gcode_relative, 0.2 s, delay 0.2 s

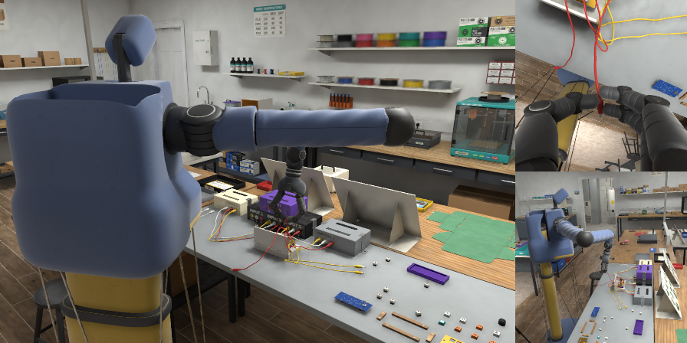R 366 -457 237, -23 9 -97, -19 -98 -5, 2, tips 0 -15 158, 15 6 161, -15 14 161. Base. Camera -1071 -642 890, 93 19 -30, 20 -98 -1

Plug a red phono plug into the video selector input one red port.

G91 G1 X6.6 Y1.2 Z14.3 A-0.4 B0.8 C-2.9 S0.0
